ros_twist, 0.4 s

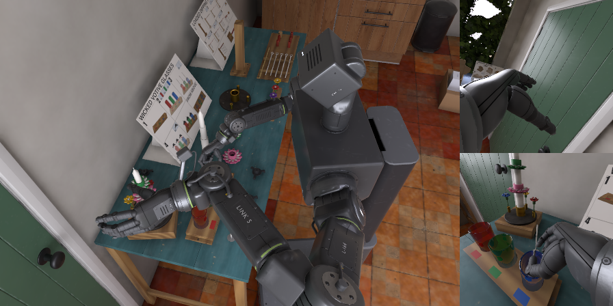R 400 -223 925, 4 60 -80, 100 -6 0, 12, tips 14 22 90, 14 57 91, 6 37 62, -8 34 55, -18 33 50. L 540 233 1450, 91 -33 -26, -39 -90 -21, 81, tips 13 10 103, 18 -89 104, 3 -89 105, -11 -90 102, -24 -88 86. Base. Camera 301 610 2066, 1 -62 -78, -100 4 -5

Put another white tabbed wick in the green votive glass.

right_twist: {linear: {x: 0.013, y: -0.037, z: 0.063}, angular: {x: 0.00, y: 0.00, z: 0.00}}
right_gripper: {position: 0.012}
right_thumb: {thumb_x: 0.000, thumb_y: 0.000, thumb_z: 0.000}
right_index: {index_x: 0.000, index_y: 0.000, index_z: 0.000}
right_middle: {middle_x: 0.000, middle_y: 0.000, middle_z: 0.000}
right_ring: {ring_x: 0.000, ring_y: 0.000, ring_z: 0.000}
right_little: {little_x: 0.000, little_y: 0.000, little_z: 0.000}
left_twist: {linear: {x: 0.000, y: 0.000, z: 0.000}, angular: {x: 0.00, y: 0.00, z: 0.00}}
left_gripper: {position: 0.081}
left_thumb: {thumb_x: 0.000, thumb_y: 0.000, thumb_z: 0.000}
left_index: {index_x: 0.000, index_y: 0.000, index_z: 0.000}
left_middle: {middle_x: 0.000, middle_y: 0.000, middle_z: 0.000}
left_ring: {ring_x: 0.000, ring_y: 0.000, ring_z: 0.000}
left_little: {little_x: 0.000, little_y: 0.000, little_z: 0.000}
cmd_vel: {linear: {x: 0.000, y: 0.000}, angular: {z: 0.000}}
